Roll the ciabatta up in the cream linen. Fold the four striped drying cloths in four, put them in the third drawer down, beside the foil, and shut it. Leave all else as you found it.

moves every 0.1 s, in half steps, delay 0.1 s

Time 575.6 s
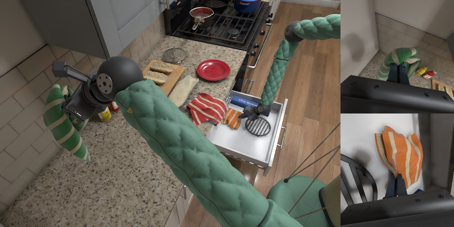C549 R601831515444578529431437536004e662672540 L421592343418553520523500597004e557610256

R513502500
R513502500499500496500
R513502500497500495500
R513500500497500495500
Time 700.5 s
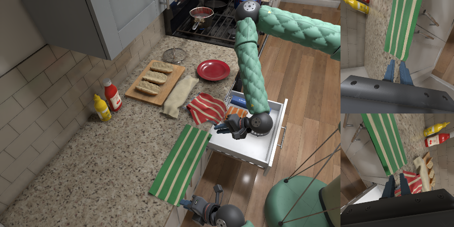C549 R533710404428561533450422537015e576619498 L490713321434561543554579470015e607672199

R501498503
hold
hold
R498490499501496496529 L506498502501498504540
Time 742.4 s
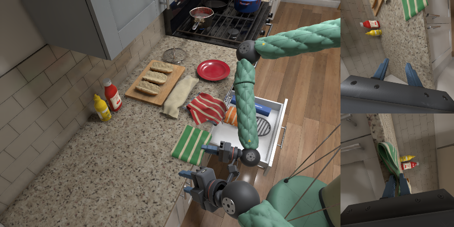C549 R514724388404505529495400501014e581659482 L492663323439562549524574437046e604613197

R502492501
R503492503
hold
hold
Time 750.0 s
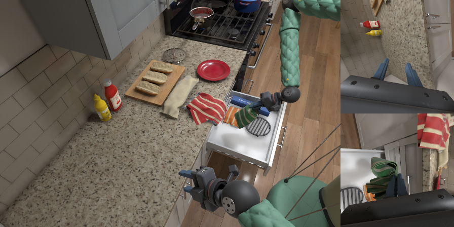C549 R591741463424562519440421516004e655636554 L492663323439562549524574437046e604613197

R524526556501502498500e545486517
R523526553e534488511
R521526553500502500500e529488509
R521526553e524484510
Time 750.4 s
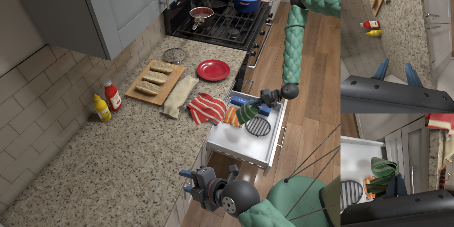C549 R596747475424562520440421516004e664633557 L492663323439562549524574437046e603613197

R521528551
R520530550500502500500
R520530550
R518530550
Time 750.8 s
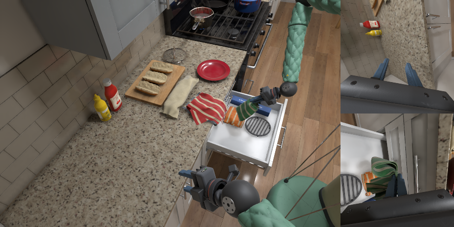C549 R600754486424562520441421517004e670631559 L492663323439562549524574437046e603613197

R516530549500502500500
R515532545
R513534546501502503500
R511532545
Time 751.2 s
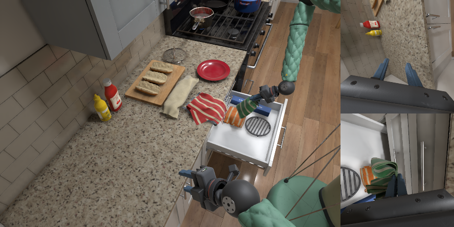C549 R602762497424561521442421517004e673631559 L492663323439562549524574437046e603613197

R508518528
hold
R503498499
hold
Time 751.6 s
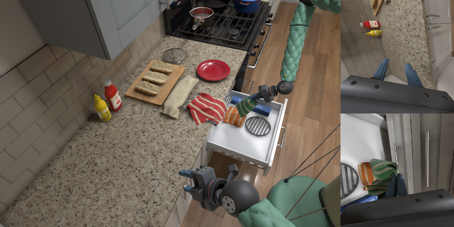C549 R603765501424561522442421517004e673631559 L492663323439562549524574437046e603613197

hold
hold
R501496496
Re486502498
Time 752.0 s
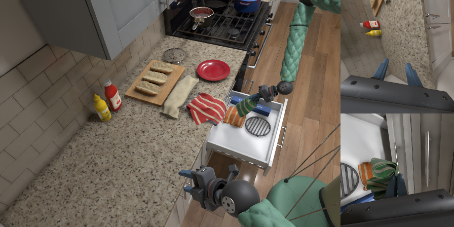C549 R603765501424561522442421517004e673631559 L492663323439562549524574437046e603613197

hold
hold
hold
hold
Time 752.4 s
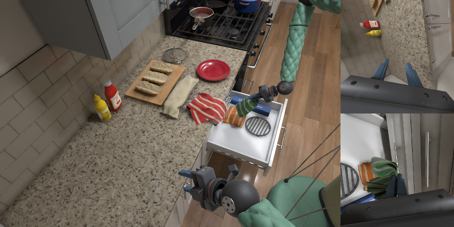C549 R603765500424561522442421517004e672631559 L492663323439562549524574437046e603613197

hold
hold
hold
R502500501
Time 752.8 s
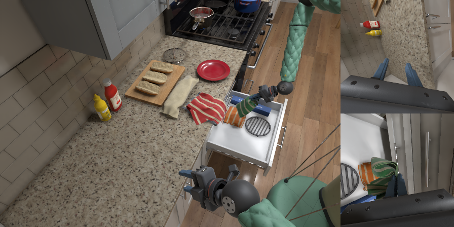C549 R603765500424561522442421517004e672631559 L492663323439562549524574437046e603613197

R505514518501500503500
R505530537
R504538547501500503500e508518496
R501540549501500503500
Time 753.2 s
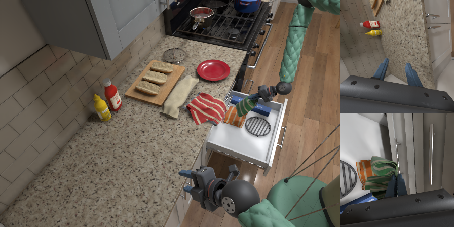C549 R603771507422559522443419517004e673633559 L492663323439562549524574437046e603613197

R504540547501502503500
R501538544501502504500
R499538544 L501498496
R497536541
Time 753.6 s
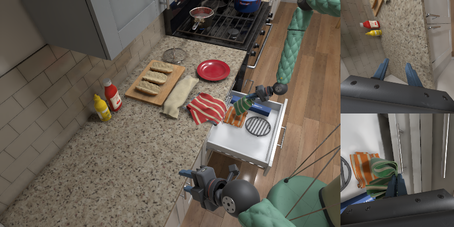C549 R603780518421557523445418517004e672637557 L492663323439562549524574437046e603613197

R499528529
R500516519501500503500
R501506511
hold
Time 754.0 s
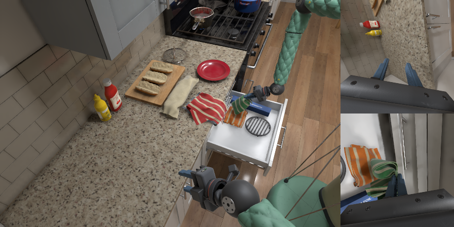C549 R603785523420556523446417516004e671640556 L492663323439562549524574437046e604613197

R503496499
hold
hold
hold
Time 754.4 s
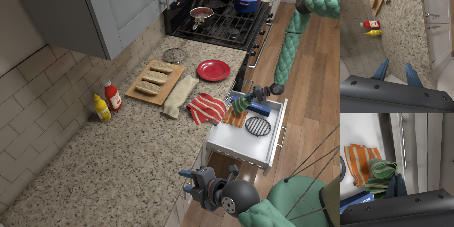C549 R603785523421556523446417516004e671640556 L492663323439562549524574437046e604613197

hold
hold
hold
hold
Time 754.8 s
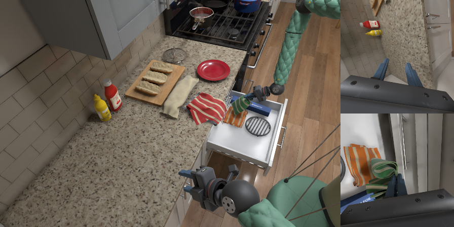C549 R603785523421556523446417516004e671640556 L492663323439562549524574437046e603613197

hold
hold
hold
hold
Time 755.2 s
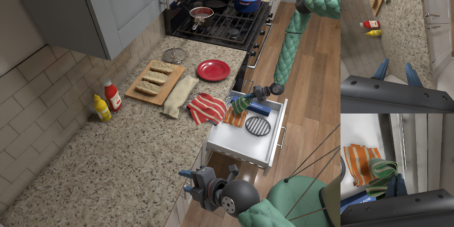C549 R603785523421556523446417516004e671640556 L492663323439562549524574437046e603613197

hold
hold
hold
hold
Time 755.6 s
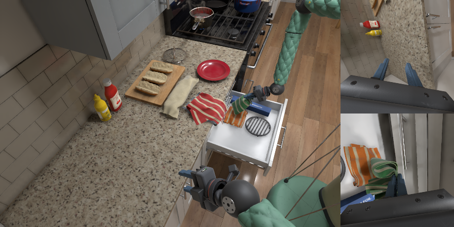C549 R603785523421556523446417516004e671640556 L492663323439562549524574437046e603613197

hold
hold
hold
hold
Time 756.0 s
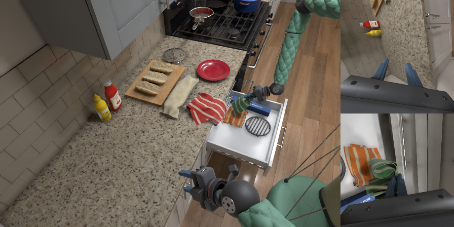C549 R603785523421556523446417516004e671640556 L492663323439562549524574437046e603613197

hold
hold
hold
hold
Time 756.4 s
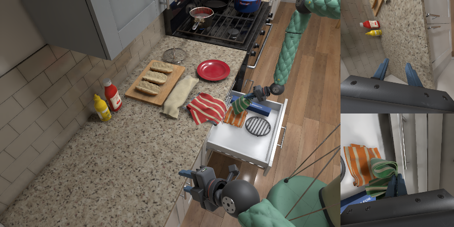C549 R603785523421556523446417516004e671640556 L492663323439562549524574437046e603613197

hold
hold
hold
hold
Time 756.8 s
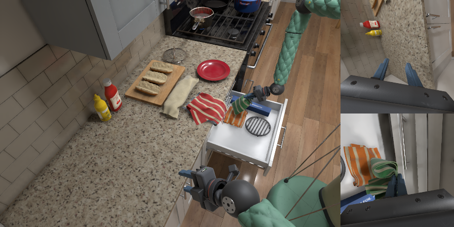C549 R603785523421556523446417516004e671640556 L492663323439562549524574437046e603613197

hold
hold
hold
hold
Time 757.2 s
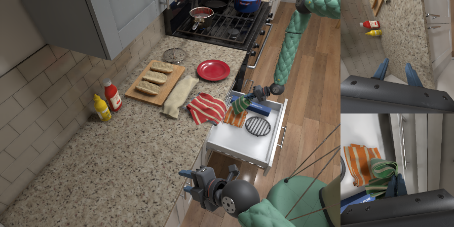C549 R603785523421556523446417516004e671640556 L492663323439562549524574437046e603613197

hold
hold
hold
hold
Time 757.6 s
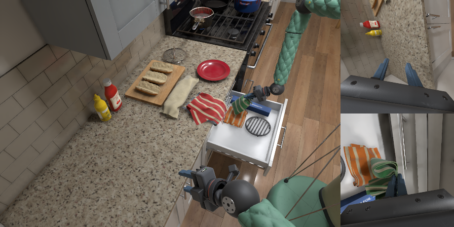C549 R603785523421556523446417516004e671640556 L492663323439562549524574437046e603613197

hold
hold
hold
hold
hold
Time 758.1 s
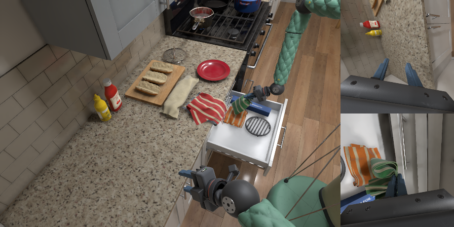C549 R603785523421556523446417516004e671640556 L492663323439562549524574437046e603613197

hold
R500500500499500502500
R496506501501502504500
R492512504502502507500
R490516505503502509500
R487518506505502512500e472536483
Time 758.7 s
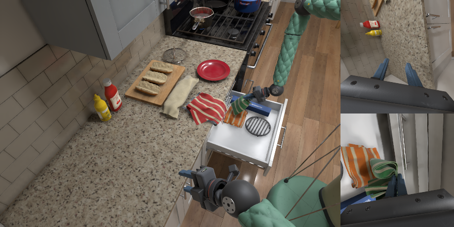C549 R602788524419553524450415516004e669644555 L492663323439562549524574437046e603613197

R485518508505502512500
R483518507505502512500
R485516508505502512500
R485516508503502511500
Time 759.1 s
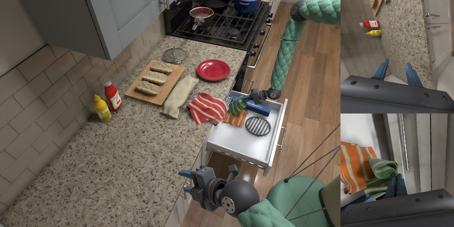C549 R598793526415544527458410514004e665651551 L492663323439562549524574437046e603613197

R482516509503502509500
R480516510503502509500
R478516510504502508500
R479516508504502508500
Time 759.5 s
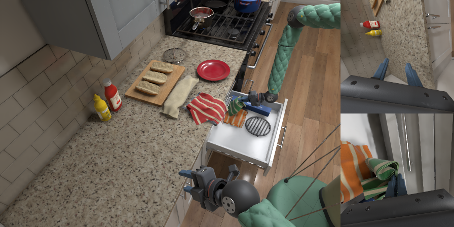C549 R594797528412537529465407512004e662658548 L492663323439562549524574437046e604613197

R480514508501502509500
R486516506502500507500
R491520503503500505500e480528479
R494524498500502500500e479526481
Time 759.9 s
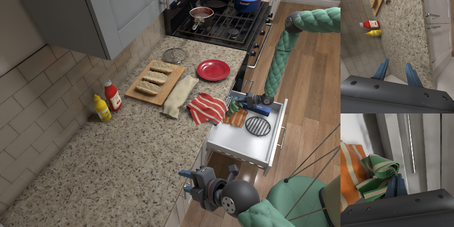C549 R589802530410532530470405510004e659664544 L492663323439562549524574437046e604613197

R495526496499502496500e482520484
R499526496498500493500
R502524492496500492500
R511522491497500491500
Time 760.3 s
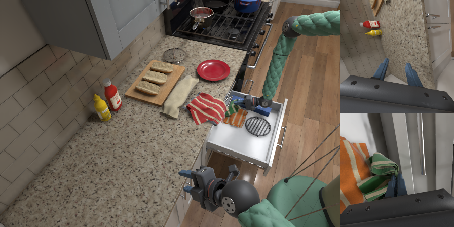C549 R589808530412536530466407512004e657667541 L492663323439562549524574437046e604613197

R517518487497500491500
R517514487498500493500
R511508491499500496500
R506502496499500497500
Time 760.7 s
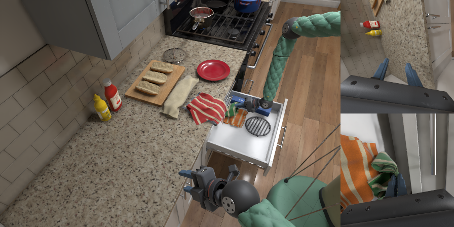C549 R591812527414541529461409514004e657668541 L492663323439562549524574437046e604613197

hold
R501496498
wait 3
R503498497501500498500
R506500494499500496500
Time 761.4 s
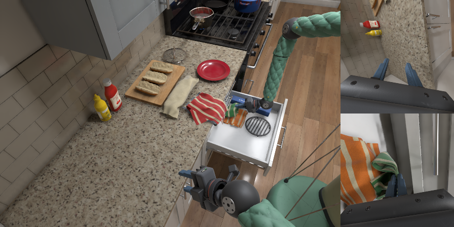C549 R592812527415543529459410514004e657668541 L492663323439562549524574437046e604613197

R510502488498498493500
R512504483496498492500
R512506481497498491500
R514508481497498491500
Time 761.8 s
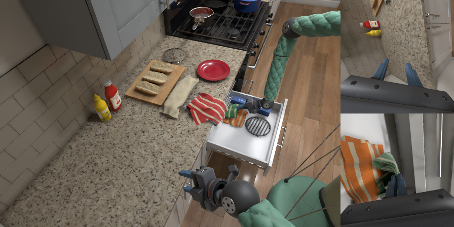C549 R594814523417548527454412515004e657667542 L492663323439562549524574437046e604613197

R516508484497498491500
R516508482497498489500
R514508481498498487500e488496498
R516510482496500486500e486496498
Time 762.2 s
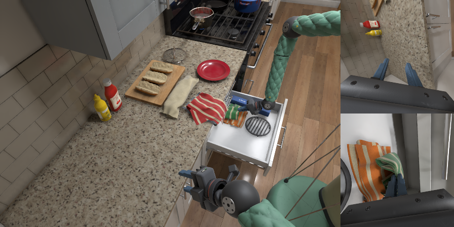C549 R597816520421556525447417516004e657666542 L492663323439562549524574437046e604613197

R516510482496500486500
R516510482496498486500
R516508484496498486500
R515508486495498488500
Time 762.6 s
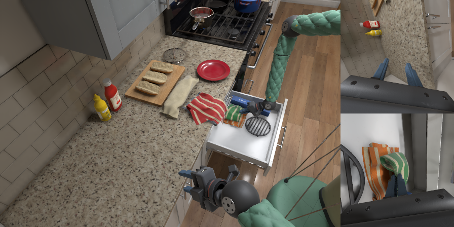C549 R600819516427564523439423518004e656665542 L492663323439562549524574437046e604613197

R512506489497498491500
R509504492498500493500
hold
R503498497
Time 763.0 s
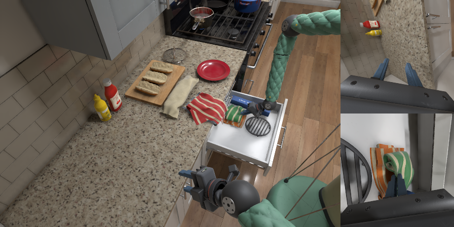C549 R602821515430568521435427519004e655665542 L492663323439562549524574437046e604613197

hold
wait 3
R501498496
R502498492499500497500
R507500485497500495500
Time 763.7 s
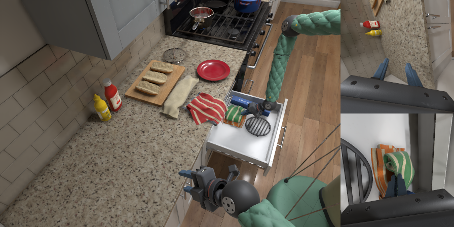C549 R602821514430569521434427520004e655665542 L492663323439562549524574437046e604613197

R508500482498500493500
R507502479498500493500
R506500481498500493500
R505500485
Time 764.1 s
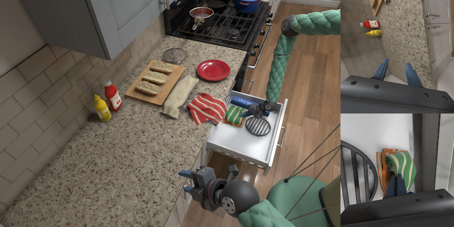C549 R603822510434572520431431521004e655665542 L492663323439562549524574437046e604613197

R503500490499500497500
R504498495
hold
hold
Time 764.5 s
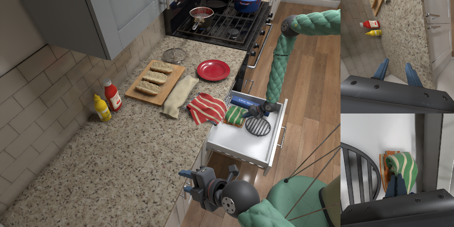C549 R604822508435573519430432521004e655665542 L492663323439562549524574437046e604613197

R501498498
hold
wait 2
R503494503502500501500
R506490506503502505500e494500498
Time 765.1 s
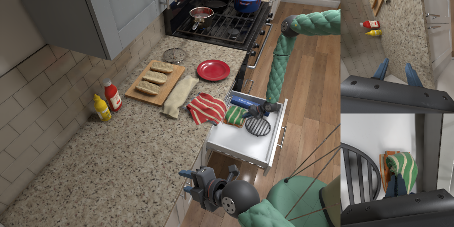C549 R604822509434573520430431521004e655665542 L492663323439562549524574437046e604613197

R507484511502502507500
R506480513503502509500
R509478518505502512500
R511478518504502514500
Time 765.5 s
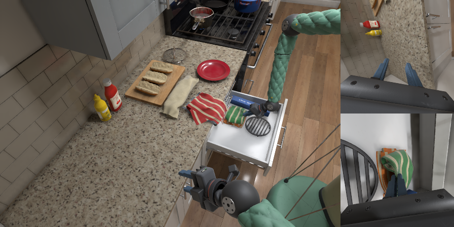C549 R605818512430568523436426520004e657664543 L492663323439562549524574437046e604613197

R511478518504502514500
R509478518504502514500
R508478520504504514500
R510480520505504512500
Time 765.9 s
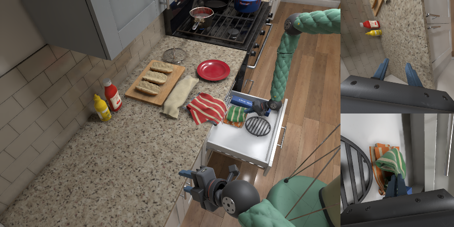C549 R607814516424560526444420519004e660663544 L492663323439562549524574437046e604613197

R510480522505502512500
R508480521505502512500
R508482521505502512500
R508482521505502512500
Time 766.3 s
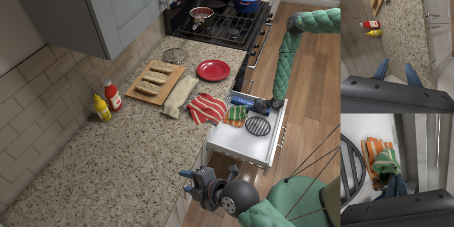C549 R609810521420552529451415517004e663663545 L492663323439562549524574437046e604613197

R505482523505502512500e498502499
R504484520503502511500
R503486516503502509500
R505490512503502505500
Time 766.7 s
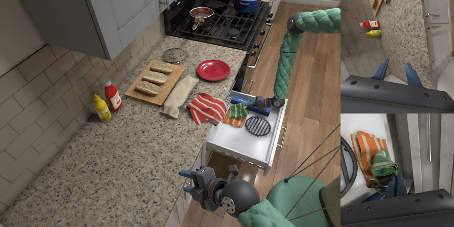C549 R610808525416545531458411516004e664663546 L492663323439562549524574437046e603613197

R502494507501502503500
hold
hold
hold
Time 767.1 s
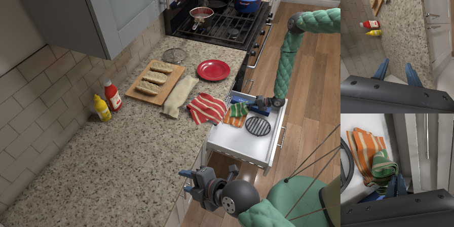C549 R610807526416544532459410516004e664663546 L492663323439562549524574437046e603613197

hold
hold
hold
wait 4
R501500496
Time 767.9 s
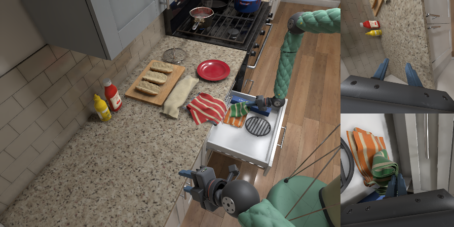C549 R610807526416544532459410516004e664663546 L492663323439562549524574437046e604613197

R500502494500498500500
R498506493
R499512491499498497500
R498514487499498497500
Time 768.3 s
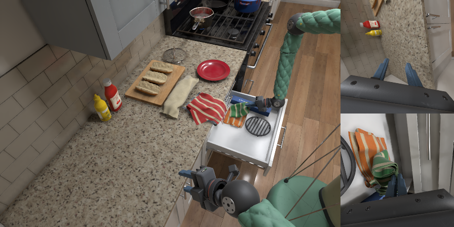C549 R610810525416546531457411516004e664665545 L492663323439562549524574437046e603613197

R499512485499498496500
R497512484497498495500
R496510486498496493500
R496510486498496493500
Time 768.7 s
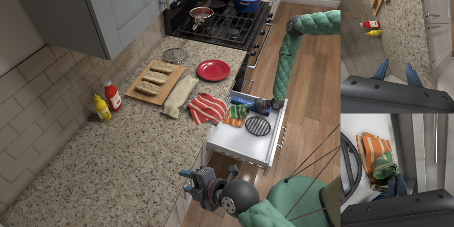C549 R609813522418549529453413516004e662666544 L492663323439562549524574437046e604613197

R496510486498498493500
R495510484498498493500
R493510483498498493500
R493510483498498493500e482504492
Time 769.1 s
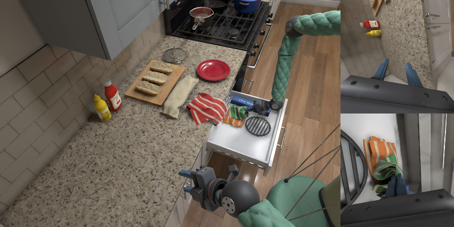C549 R607816519420554526449416516004e661667543 L492663323439562549524574437046e603613197

R493508483496496492500e481500494
R495508484497496491500
R497508484497496491500
R495508482497496491500
